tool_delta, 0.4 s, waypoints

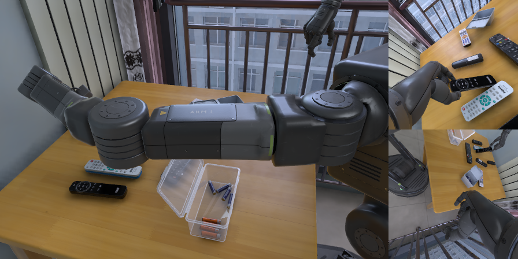R 410 384 979, 22 97 14, -82 26 -51, 41, tips 15 8 117, 15 85 118, 6 43 74, -10 40 66, -21 39 59. L -283 481 688, 13 99 -5, -36 0 -93, 19, tips 15 -22 125, 16 -70 126, 6 -44 67, -10 -41 60, -21 -40 54. Base. Camera 573, -3 58 82, 100 5 0

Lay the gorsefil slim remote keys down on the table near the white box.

R500500500500500500500t500500500m500500500r500500500l500500500 L634500410500543500485t501494499i501506499m500500500r500500500l501500501 B500500500
